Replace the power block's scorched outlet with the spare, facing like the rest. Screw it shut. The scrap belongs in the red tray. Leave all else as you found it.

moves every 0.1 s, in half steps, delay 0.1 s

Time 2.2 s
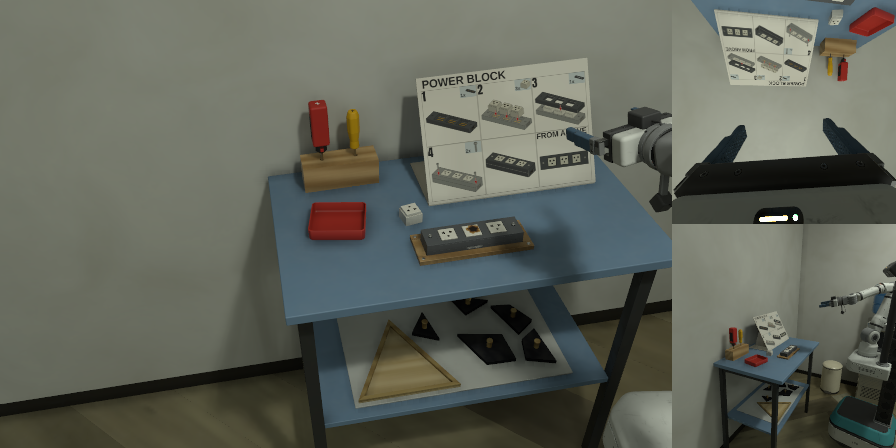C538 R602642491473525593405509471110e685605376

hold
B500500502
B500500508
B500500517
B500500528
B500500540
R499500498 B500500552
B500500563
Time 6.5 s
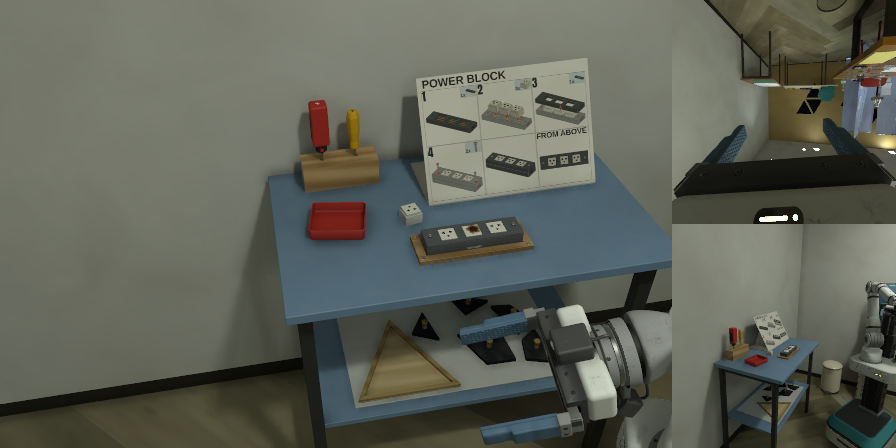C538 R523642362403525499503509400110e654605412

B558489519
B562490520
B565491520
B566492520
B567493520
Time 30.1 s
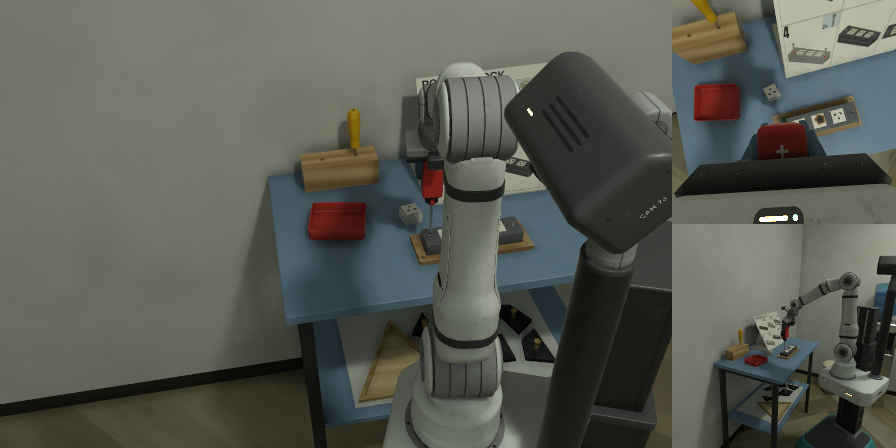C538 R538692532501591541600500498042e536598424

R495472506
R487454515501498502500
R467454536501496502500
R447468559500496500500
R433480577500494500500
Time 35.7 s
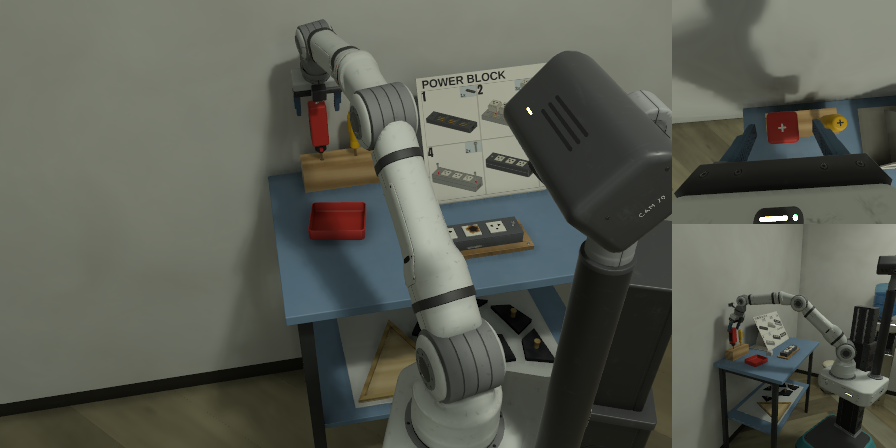C538 R478683598494591540599500515080e513630486

R542468460494520499500
R566502448490532500500
R582526439488542501497
R590542433487548500500
R591544432487548500500
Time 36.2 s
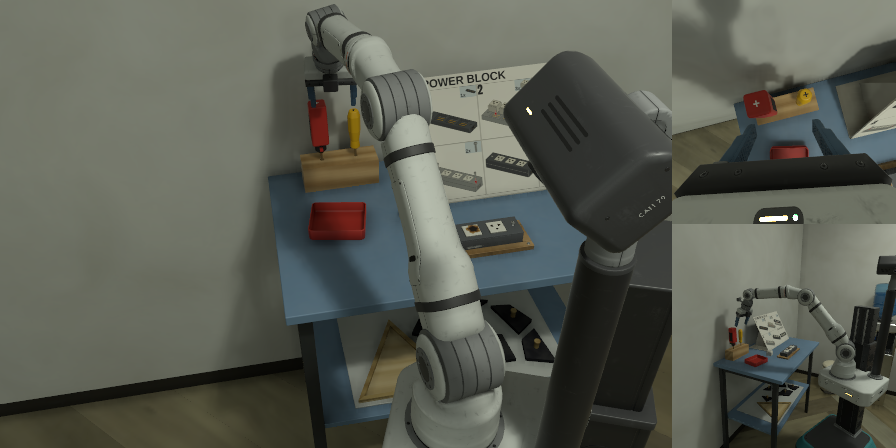C538 R492681586503594535600501490079e519619476

R591544432487548503500
R591546432485548504500
R590546430486548505500
R588546431486548505500
R588544431489548506500
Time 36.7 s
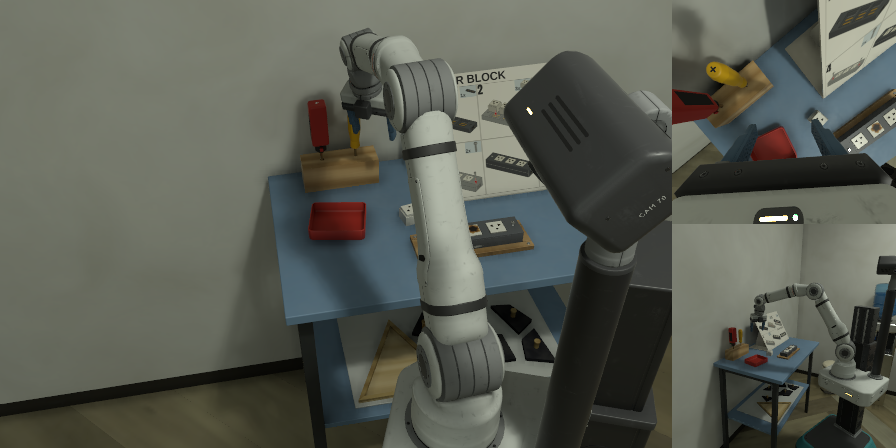C538 R515693569511597521587501450077e527612467

R588544431488548507500
R587544432489548509500
R587544432492548509500
R586546431492546509500
R586544431493546511500
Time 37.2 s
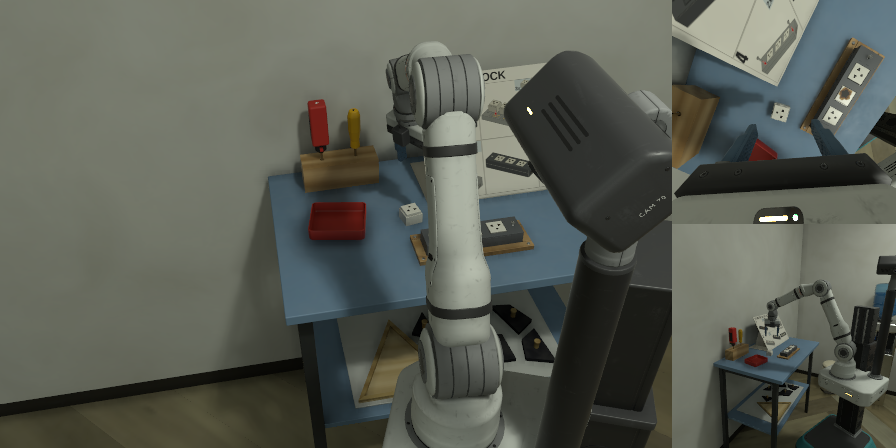C538 R537704551510599508559500419077e536608461

R585544434493548511500
R582544436493548511500
R574544442495542509500
R563546451497536510500
R543540467499524506500
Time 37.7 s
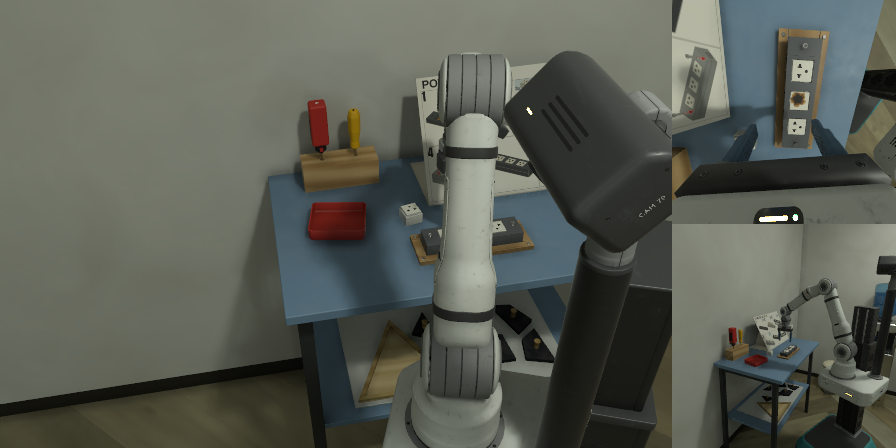C538 R557715536502600500523500403077e544607457

R522532483500512503500
R506518495
hold
hold
hold
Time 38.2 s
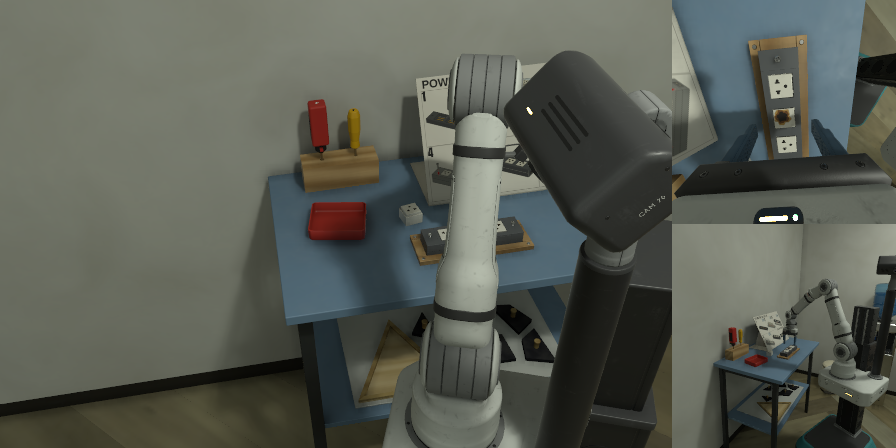C538 R562721532500600500515500401077e546607458

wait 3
R500512500500500500493
R499526498
R499546498
R500556500
R500552500
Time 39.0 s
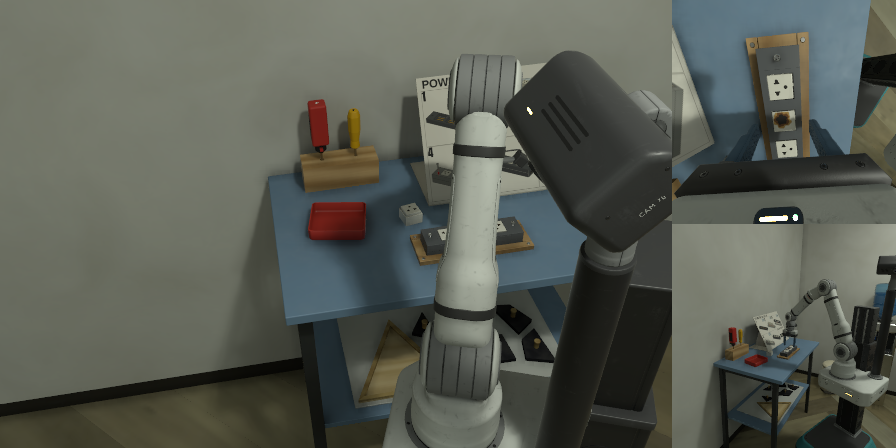C538 R561727532500600500515500401070e547610463

R500534500
R500516500
R500506500500500500460
R500502500500500500460
R500502500500500500460
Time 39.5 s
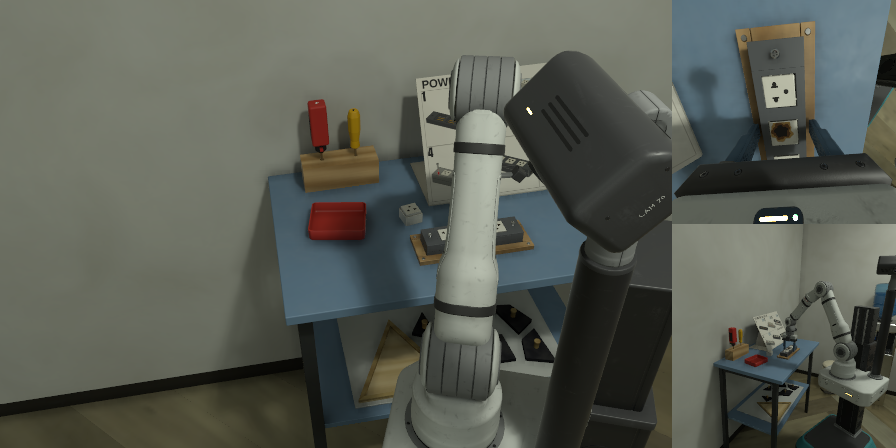C538 R561734532500600500515500401064e547611465

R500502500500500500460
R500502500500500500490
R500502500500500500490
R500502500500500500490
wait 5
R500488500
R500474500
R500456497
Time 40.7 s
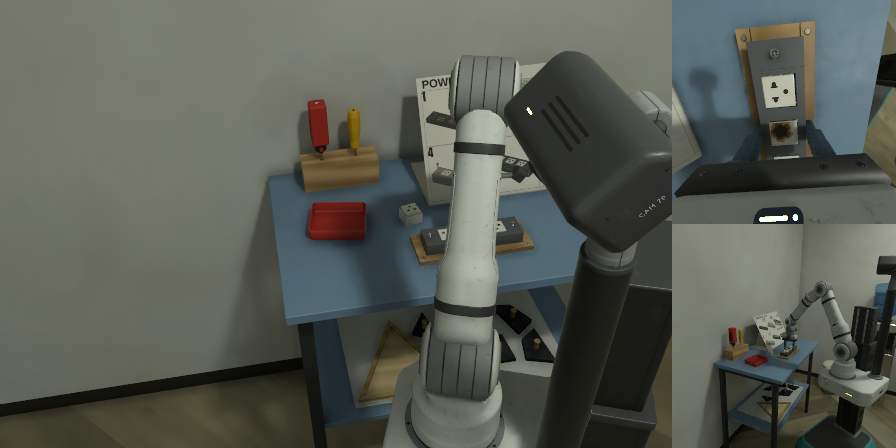C538 R561733532500600500515500401057e547611464

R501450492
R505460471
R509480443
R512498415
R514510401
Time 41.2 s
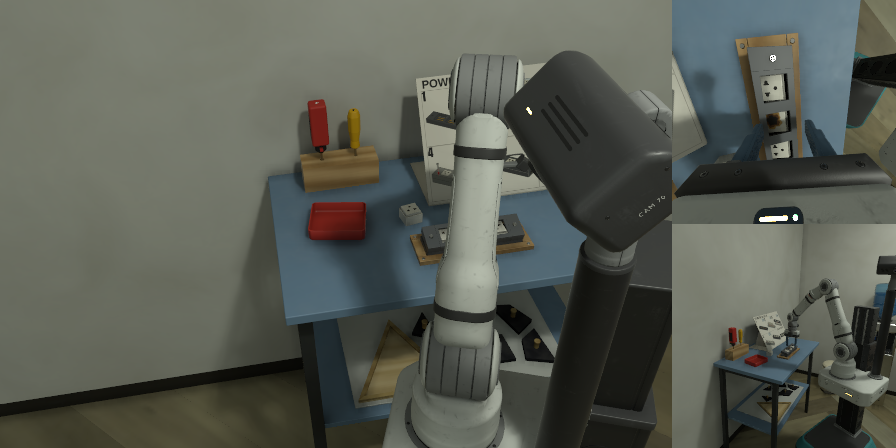C538 R563724524500600500515500401056e546605453

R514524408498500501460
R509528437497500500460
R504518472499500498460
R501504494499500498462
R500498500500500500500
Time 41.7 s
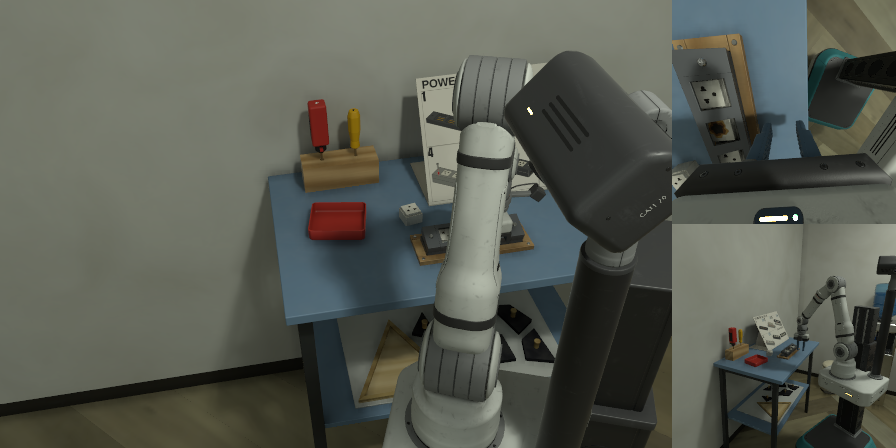C538 R565729508500600500515500401024e546603446

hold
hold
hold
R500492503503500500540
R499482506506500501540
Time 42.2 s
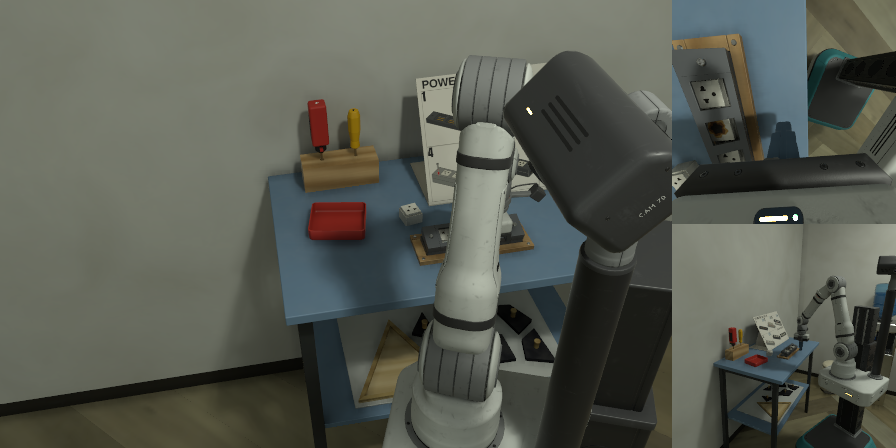C538 R565729508500600500515500401000e546603446

R498466514511500501540
R497458525517502502540
R493462546524502504540
R491476560528500504540
R492492567528500504540
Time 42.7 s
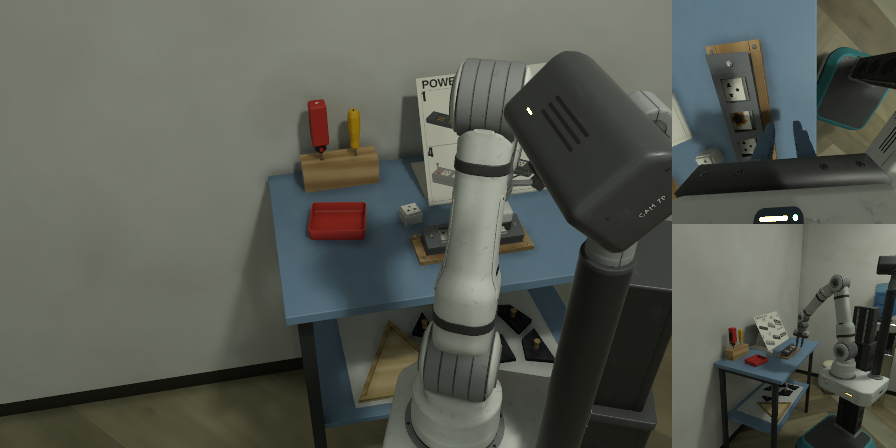C538 R564720515498599514514514402034e544601440

R492500562525500503537
R493504546518500504500
R495502529511500501500
R497500512506500501500
hold
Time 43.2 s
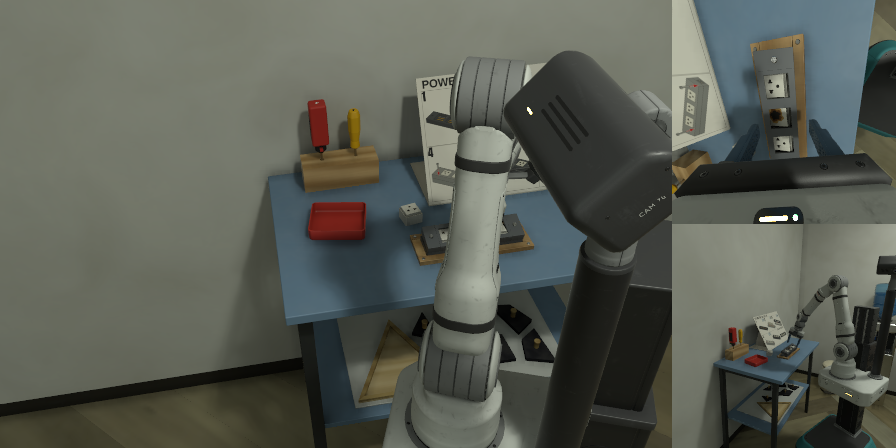C538 R562720527496595530514530406076e545602443

R500500500
hold
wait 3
R500510503500500500492
R499524508
R497542515497498500500
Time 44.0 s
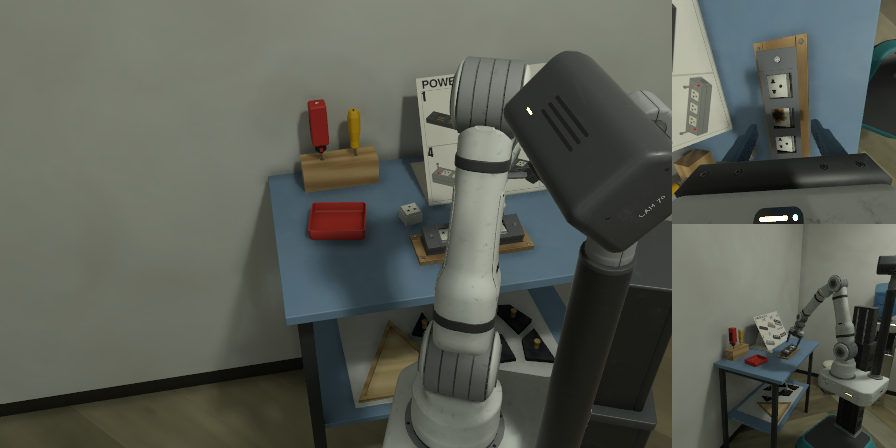C538 R562721528496595530514531406074e545603445

R496552518
R497546515497500500500
R499532511
R499514506
R500506503500500500460
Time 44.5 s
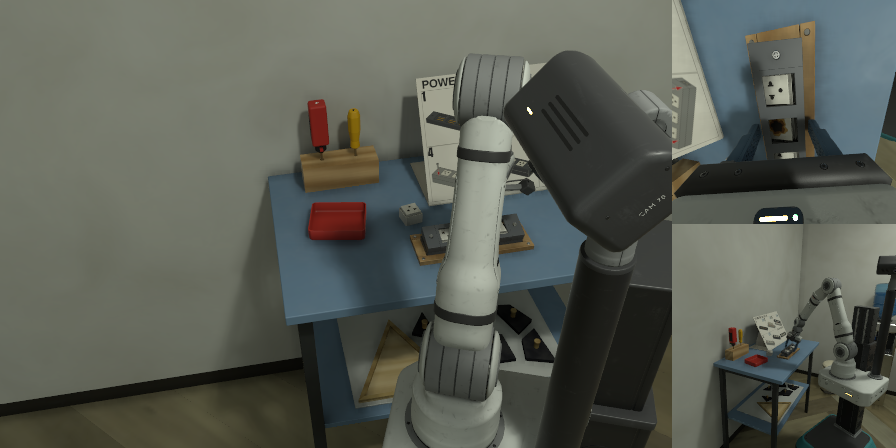C538 R562732531496596528514529405068e547606455

R500502500500500500460
R500502500500500500460
R500502500500500500460
R500502500500500500490
R500502500500500500490
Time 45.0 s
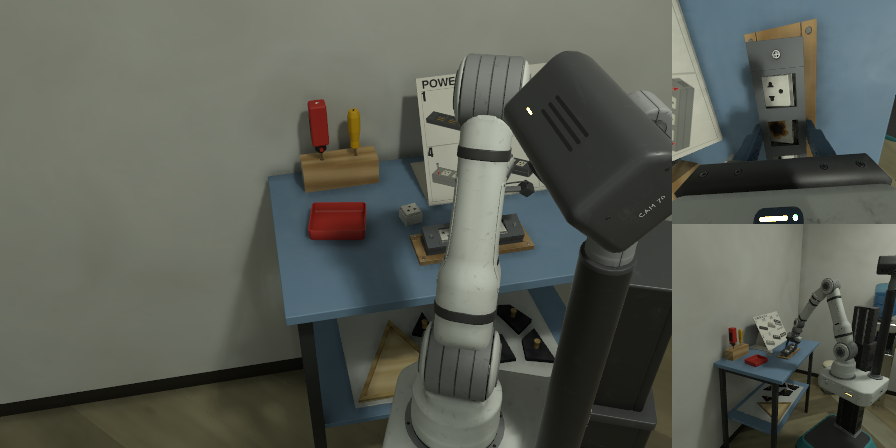C538 R562732531496596529514529405057e547606455

R500502500500500500490
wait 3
R500490497
R501476494
R501462492
R502456486497500500500
R505466468489500499500
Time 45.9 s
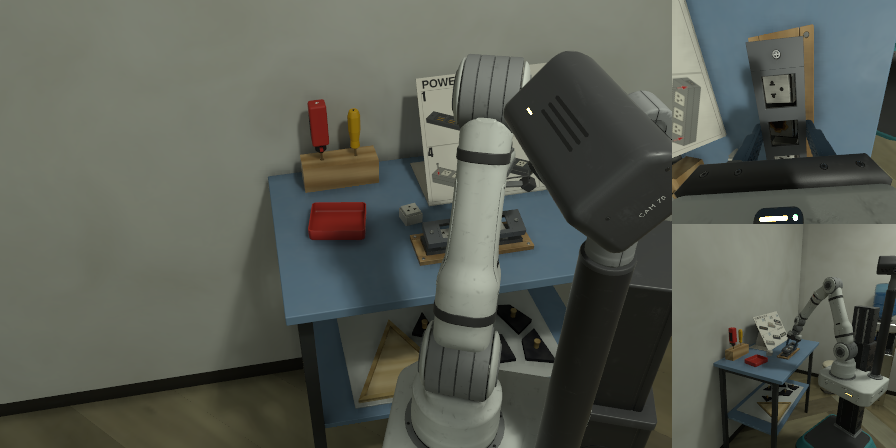C538 R562726530496596528514528405057e546604449

R508482445482500496500
R511502420474500495500
R513512409469500496500
R512528415469500496500
R511538433475500497500
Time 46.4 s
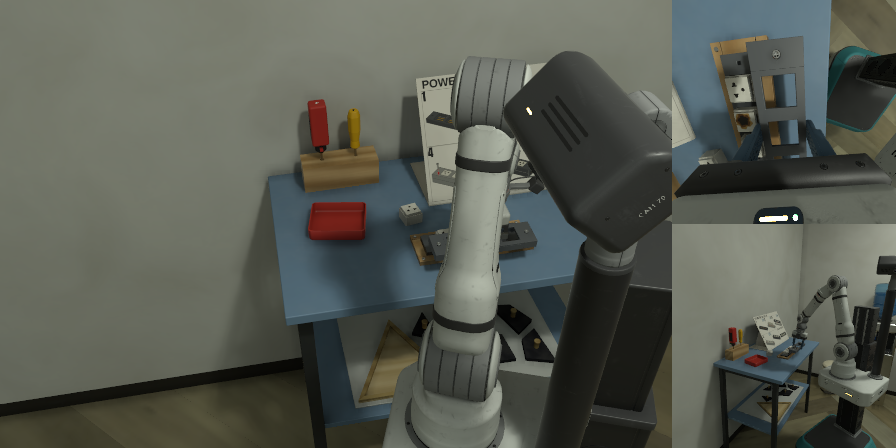C538 R564726511499600507515507401057e545602444

R506540459485500497500
R502532480
hold
R499506498
hold
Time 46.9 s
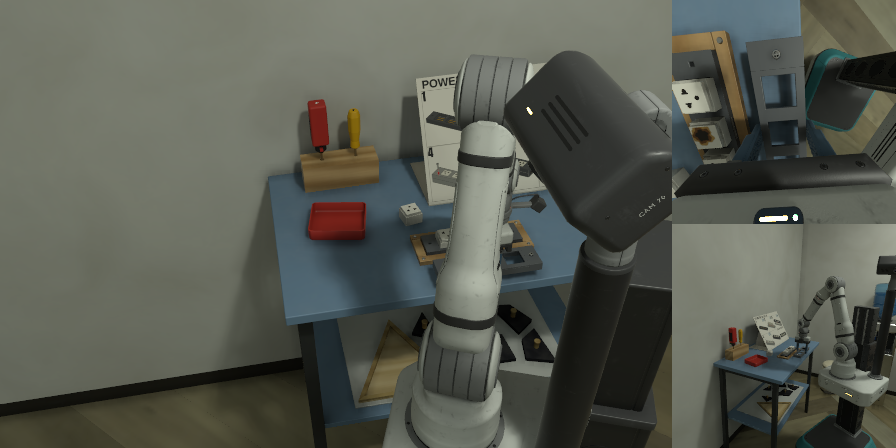C538 R565733506500600501515501401057e547603448

hold
hold
R500510503
R500522503
R500530503
R501528502
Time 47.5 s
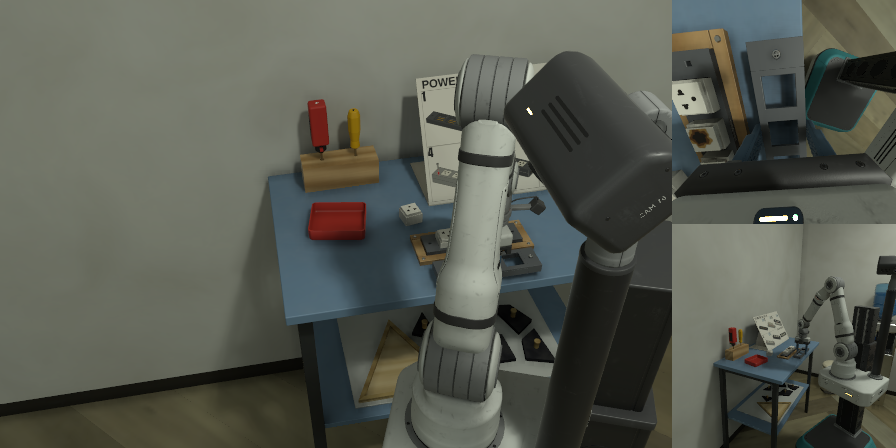C538 R565736506500600500515500401057e548605451

R500518500
hold
hold
R500502500498500501510
hold
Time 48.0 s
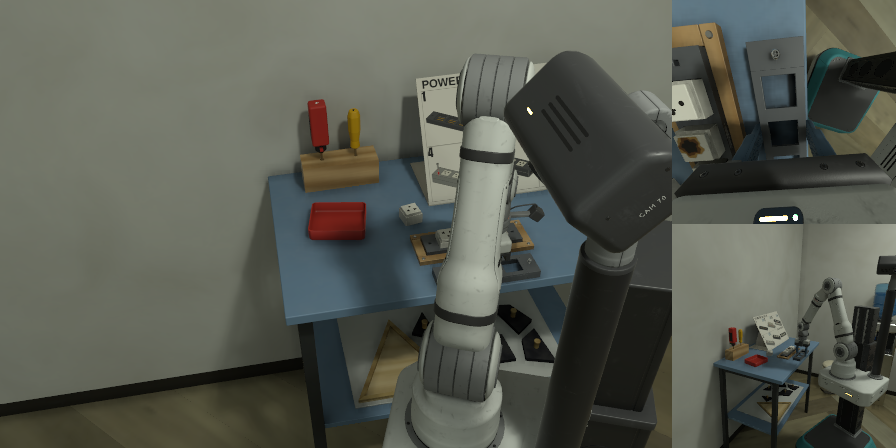C538 R565739506500600501515501401057e548605453

R500502500
hold
hold
hold
R500488500
R500474500
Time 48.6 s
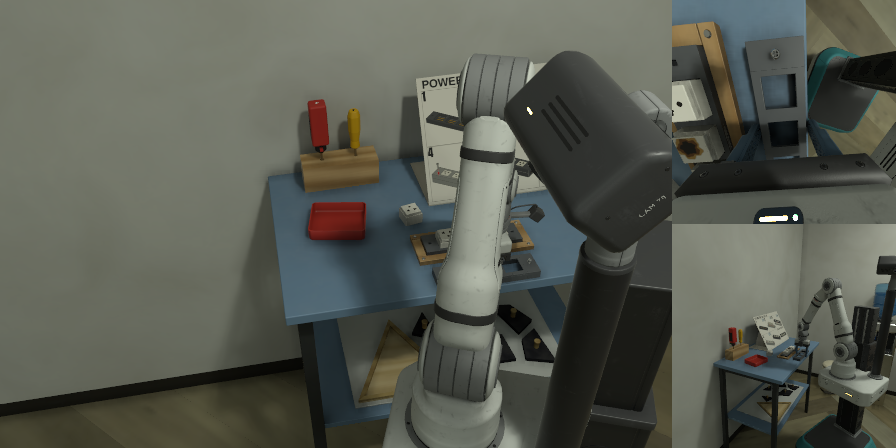C538 R565739506500600500515500401067e548605453

R500452503
R499440508
R496444528
R492458552500500500489
R490474581
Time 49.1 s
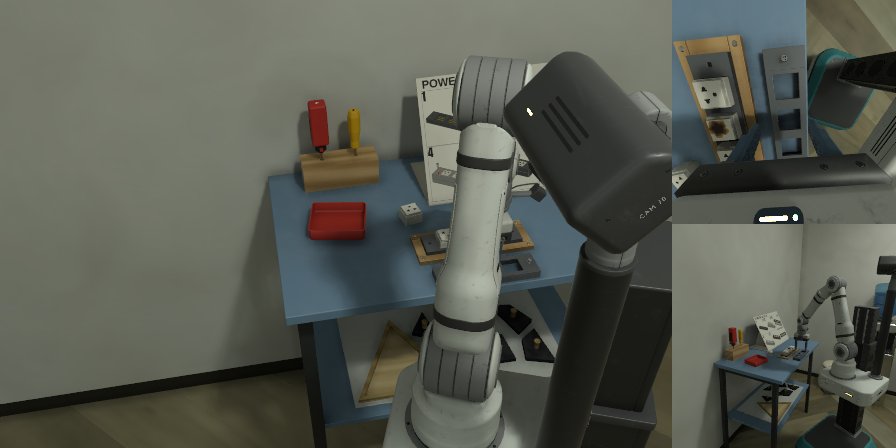C538 R565727511500600500515500401067e546603447

R487486597
R487498594
R489510577
R494526548
R497540522
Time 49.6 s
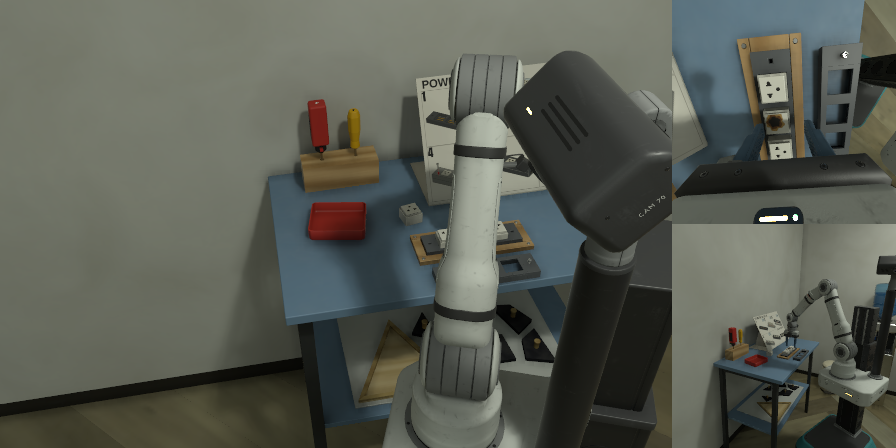C538 R562727531500600500515500401056e547609461

R498540507
R498532501
R500516500
R500506500500500500460
R500502500500500500460
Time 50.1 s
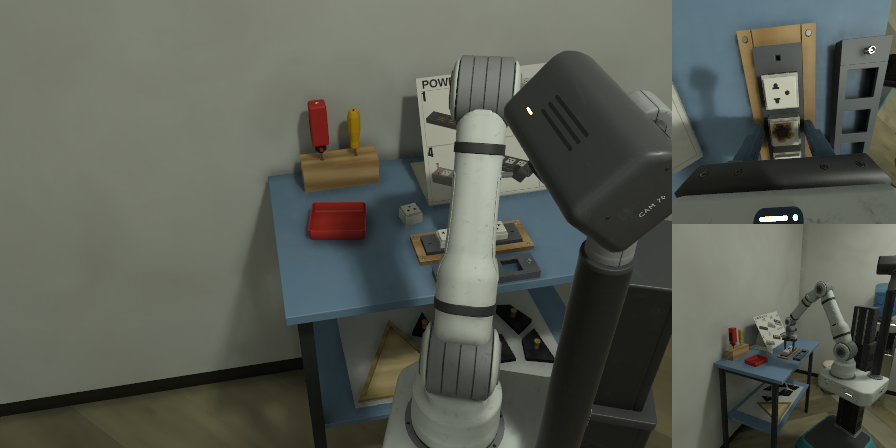C538 R562734532500600500515500401056e547611465

R500504500500498500460
R500502500500498500460
R500500500500500500460
R500500500500502500490
R500500500500500500490
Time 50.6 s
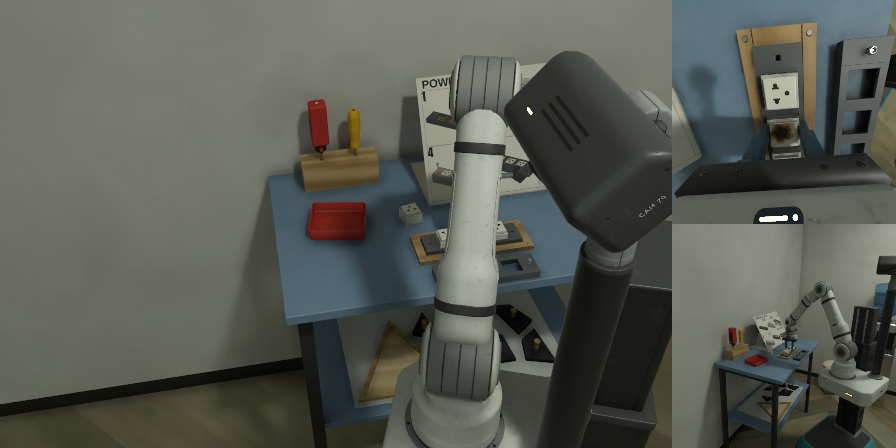C538 R562734532500600500515500401041e548611466

R500500500500500500490
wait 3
R500486500
R500470500
R498448501
R491436502
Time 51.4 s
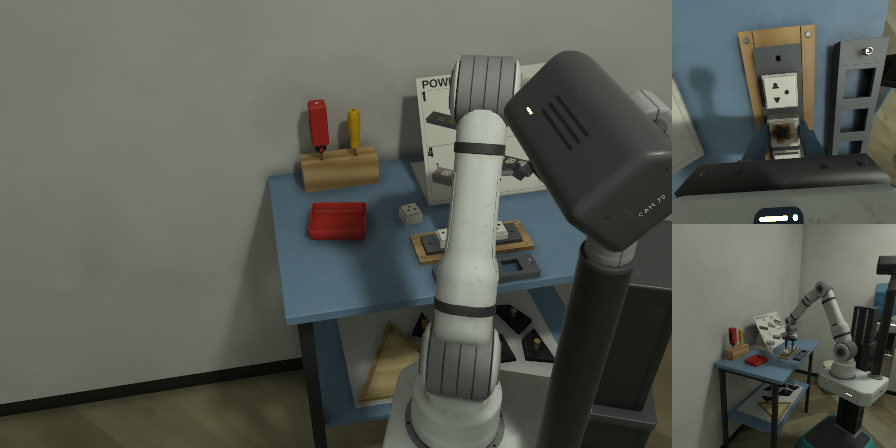C538 R562730532500600500515500401041e547610463

R469442509
R442458517
R414480526
R395492528
R388498532
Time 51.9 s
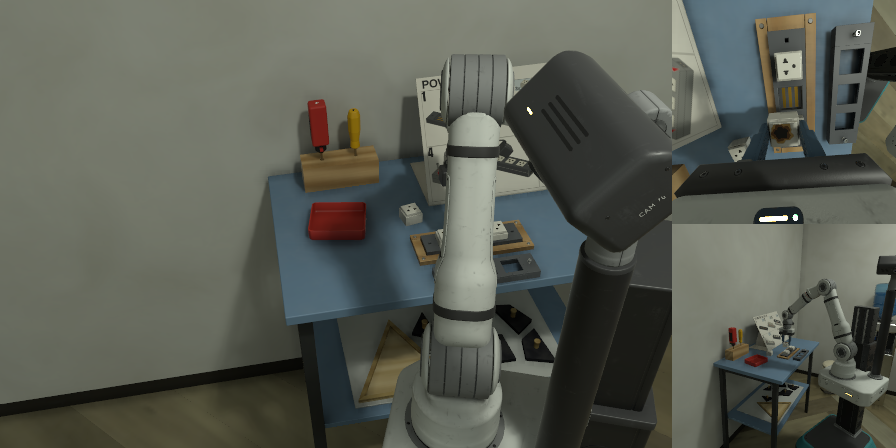C538 R549720536500600500515500401041e540608460

R388500532
R388502532
R388502532
R386500533
R386500533
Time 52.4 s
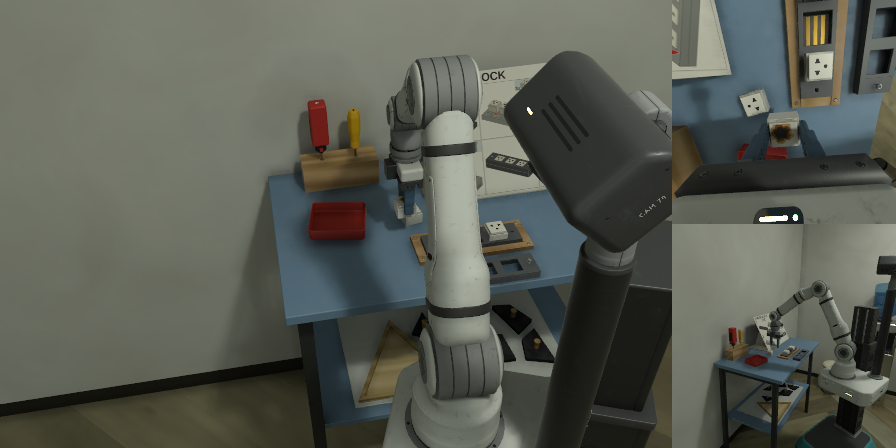C538 R520720544500600500515500401041e529612467

R388500532
R391502532
R397506530
R410514527
R439520517
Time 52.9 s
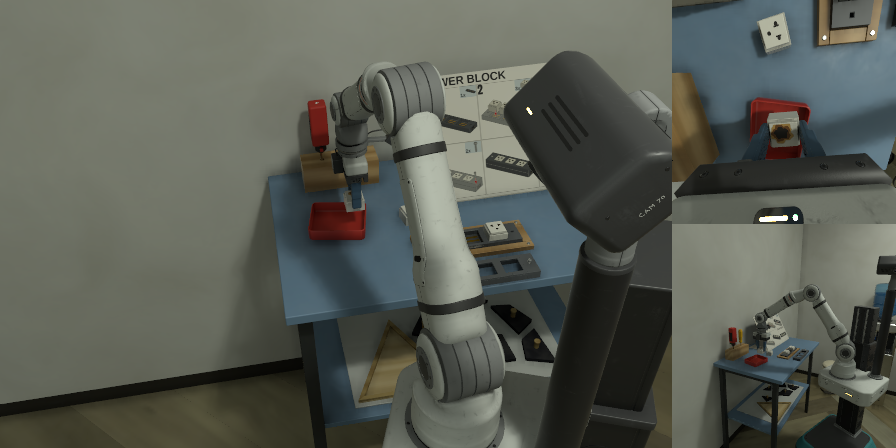C538 R493721552500600500515500401041e517619475

R471524508
R492516503
hold
hold
hold
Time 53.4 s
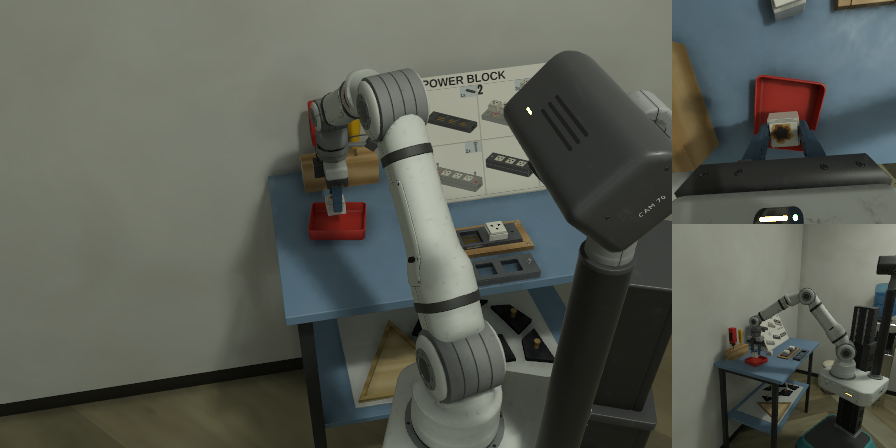C538 R487724554500600500515500401041e515621477

hold
R502508496
R504520492
R503538490
R502548493
R502544496
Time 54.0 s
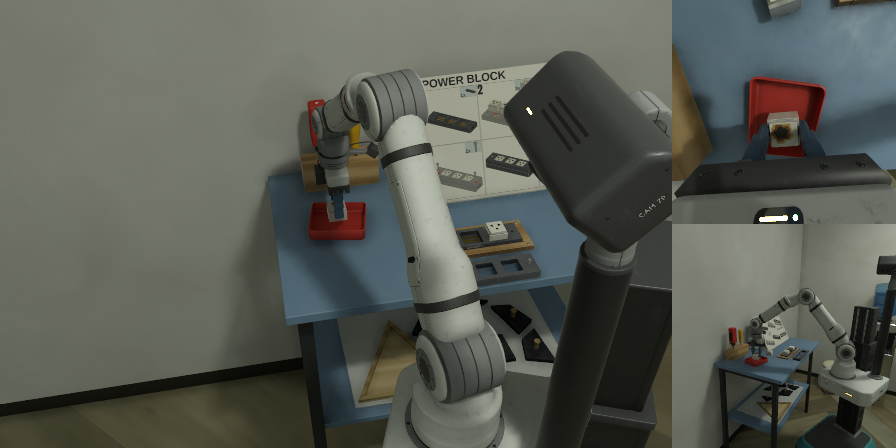C538 R487731553500600500515500401041e515622479

R502532499
hold
R500506500
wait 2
R500500500500500500513
hold
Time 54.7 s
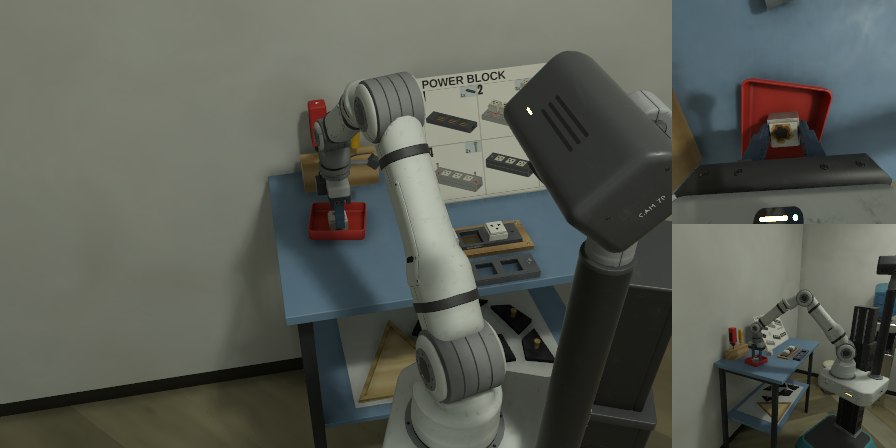C538 R487735552500600500515500401041e514624480

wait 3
R500500500
hold
hold
R500488500
R500476500
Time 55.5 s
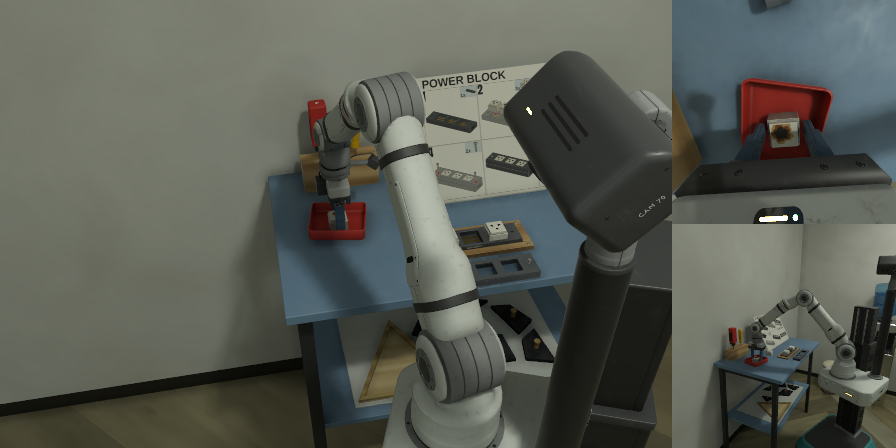C538 R487735552500600500515500401054e514624480

R503458500
R510448500500498497500
R530454502501496494500
R552468505502494493512
R582484507501490492500
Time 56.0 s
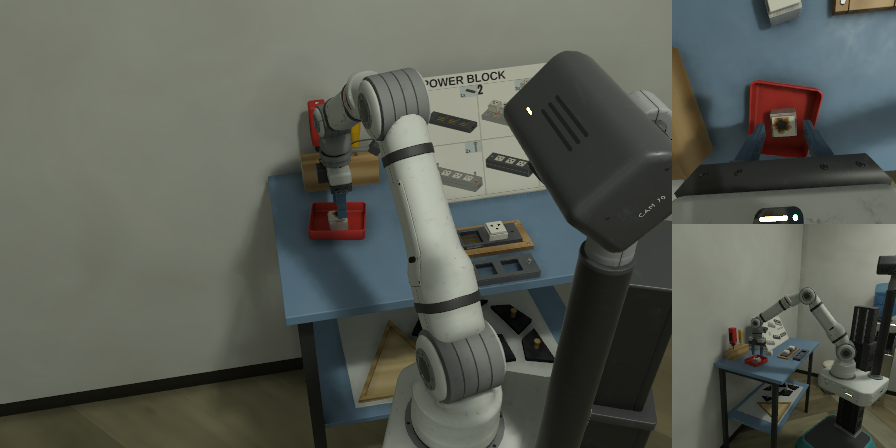C538 R491725553502600501517500401054e517619476

R600490511501488489500
R610496511502486486500
R607498511503486485500
R599498509503488488500
R585496508504490489500
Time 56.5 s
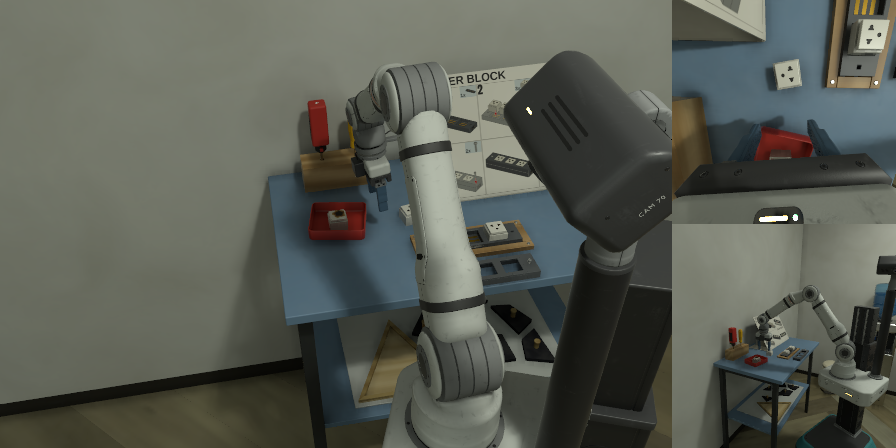C538 R516723555512599503528500404066e526617475

R563496506504492492500
R540498502
R518500501500498497500
hold
hold
